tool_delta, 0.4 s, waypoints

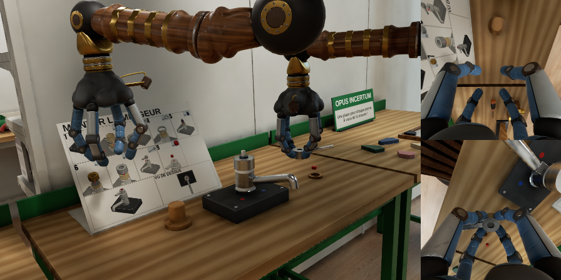R 230 295 995, 1 100 0, -42 0 91, 32, tips 0 -25 178, 25 0 178, 0 27 179, -27 0 179. L -237 209 788, 0 100 0, 99 0 -12, 65, tips 0 43 179, 43 0 178, 0 -42 179, -43 0 179. Base. Camera 427, -2 24 97, 100 7 0

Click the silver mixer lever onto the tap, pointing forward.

R581516459500501534485t500520489i473500484m499470482r530499483 L500500500500500500499t500500500i500500500m499501500r500499500 B500500500
